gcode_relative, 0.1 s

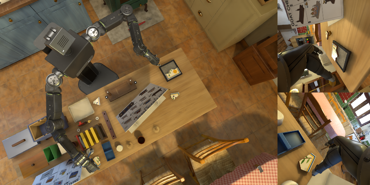R 621 -550 955, -3 -13 -99, 97 -24 1, 59, tips 13 -9 104, 13 88 104, 5 37 62, -8 33 56, -18 33 50. L 546 383 992, 44 63 -64, -82 57 0, 54, tips 12 7 104, 12 -85 105, 5 -36 62, -8 -34 55, -18 -33 50. Base. Camera 696 -98 2203, -10 14 -98, 82 58 0

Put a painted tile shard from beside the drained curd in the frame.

T1 G91 G1 X-0.3 Y-0.5 Z-9.9 A-0.9 B0.5 C-0.1 S58.7
